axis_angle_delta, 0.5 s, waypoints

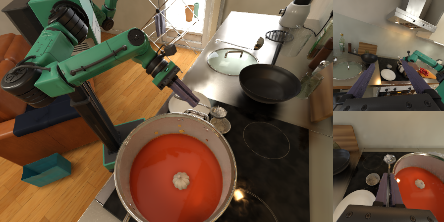R 399 -521 216, 55 -61 -57, -76 -64 -5, 7. L 333 67 427, 47 -87 -13, -80 -48 37, 80. Camera 248 -823 575, 13 63 -77, 96 -28 -7

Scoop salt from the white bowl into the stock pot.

right position: -8.9 -7.1 -0.2; rotation: -0.51 0.22 -0.83 0.5; gripper: 0.0
left position: 0.0 0.1 0.0; rotation: -0.19 -0.38 0.90 0.1
